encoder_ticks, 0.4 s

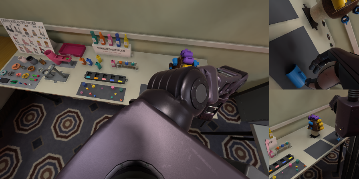R joints -51 57 -58 76 -40 -60 168, -154 -478 820, -29 -18 -94, 53 -85 0, 18, tips 12 24 105, 20 55 105, 6 55 105, -8 34 55, -18 33 50. Torso joints 854. Base. Head -51 66. Camera 85 -50 1552, 26 -31 -91, -78 -63 0
1462,2694,1390,2913,1596,1361,3959,18,12,24,105,20,55,105,6,55,105,-8,34,55,-18,33,50,854,0,0,2048,1467,2799

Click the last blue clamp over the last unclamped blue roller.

1473,2680,1391,2892,1596,1373,3958,19,12,24,105,20,55,105,6,55,105,-8,34,54,-17,33,50,854,0,0,2048,1469,2798
